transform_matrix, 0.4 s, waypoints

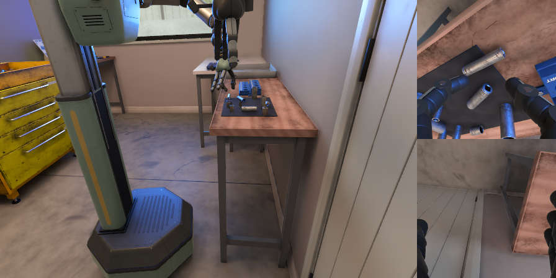R 435 -313 1063, 0 0 -100, 0 100 0, 126, tips 0 -75 145, 23 74 147, 0 74 147, -23 74 147. L 509 217 857, 18 -22 -96, 75 66 -1, 38, tips 0 30 145, 23 -99 132, 0 -26 146, -23 -103 129. Base. Camera 354 -914 1128, 3 90 -44, 100 -5 -5
right matrix: -1.000 0.000 -0.003 0.435 0.000 1.000 0.001 -0.313 0.003 0.001 -1.000 1.063; gripper: 0.126; thumb: 0.000 -0.075 0.145; index: 0.023 0.074 0.147; middle: 0.000 0.074 0.147; ring: -0.023 0.074 0.147
left matrix: -0.641 0.747 0.178 0.509 0.715 0.665 -0.216 0.217 -0.280 -0.011 -0.960 0.857; gripper: 0.038; thumb: 0.000 0.030 0.145; index: 0.023 -0.099 0.132; middle: 0.000 -0.026 0.146; ring: -0.023 -0.103 0.129
base: 0.000 0.000 0.000

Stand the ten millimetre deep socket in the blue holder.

right matrix: -1.000 0.001 -0.002 0.435 0.001 1.000 0.000 -0.313 0.002 0.000 -1.000 1.063
left matrix: -0.217 0.970 0.107 0.509 0.850 0.242 -0.468 0.225 -0.480 -0.010 -0.877 0.861; gripper: 0.034; thumb: 0.000 0.027 0.145; index: 0.023 -0.102 0.130; middle: 0.000 -0.025 0.146; ring: -0.023 -0.104 0.128
